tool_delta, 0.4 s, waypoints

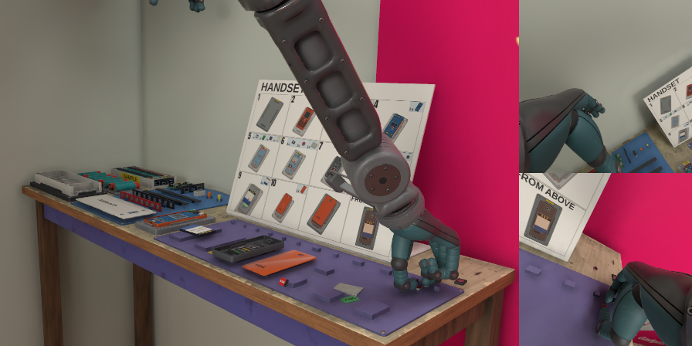R 235 298 717, 3 100 2, 88 -4 47, 4, tips 18 33 106, 18 61 108, 6 44 74, -10 40 66. L -176 -149 1178, 0 100 0, -72 0 -69, 96, tips 15 12 123, 21 -106 124, 4 -106 125, -13 -107 122. Base. Camera 296, 0 18 98, 100 -2 0

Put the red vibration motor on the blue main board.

R500499504500500500499t500499500i500500500m500500500r500500500 L500500500 B500500500
